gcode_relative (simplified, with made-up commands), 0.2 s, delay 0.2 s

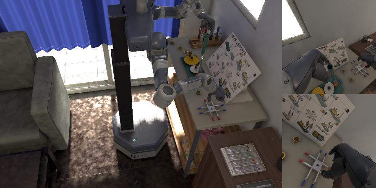R 433 -359 907, 0 -1 -100, 100 1 0, 40, tips 15 9 124, 15 84 126, 7 44 74, -10 41 66, -22 39 59. L 435 -51 1175, -7 -47 -88, -99 17 -1, 8, tips 16 -31 124, 15 -63 125, 6 -45 63, -10 -42 56, -22 -42 51. Base. Camera -152 -1248 2069, 9 65 -75, 99 -15 -2

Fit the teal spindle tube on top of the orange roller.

T1 G91 G1 X0.0 Y0.4 Z0.2 A0.0 B0.0 C0.0 S39.6
T2 G91 G1 X0.4 Y-0.3 Z-2.2 A0.0 B0.0 C0.0 S0.0
